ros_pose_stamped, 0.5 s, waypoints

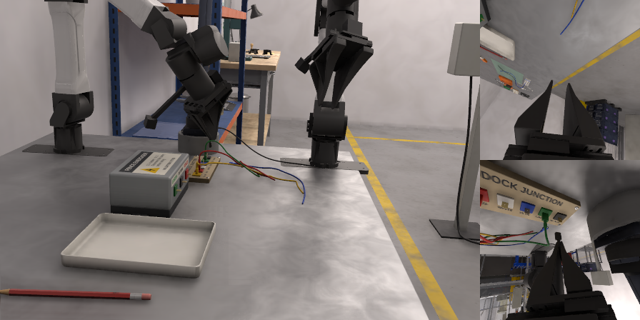R 97 40 922, -33 51 -80, -81 -59 -5, 3. L 263 266 1039, 58 -5 -81, -22 95 -21, 24. Camera 1118 141 1168, -96 -3 -28, -5 100 4
right_pose: {position: {x: 0.0974, y: 0.0405, z: 0.9224}, orientation: {x: -0.849, y: 0.421, z: 0.274, w: 0.165}}
right_gripper: {position: 0.0033}
left_pose: {position: {x: 0.2629, y: 0.2658, z: 1.0386}, orientation: {x: -0.140, y: 0.942, z: -0.069, w: 0.297}}
left_gripper: {position: 0.0236}

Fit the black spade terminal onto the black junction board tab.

right_pose: {position: {x: 0.0981, y: 0.0311, z: 0.9237}, orientation: {x: -0.851, y: 0.421, z: 0.270, w: 0.160}}
right_gripper: {position: 0.0000}
left_pose: {position: {x: 0.2631, y: 0.2659, z: 1.0388}, orientation: {x: -0.141, y: 0.942, z: -0.069, w: 0.297}}
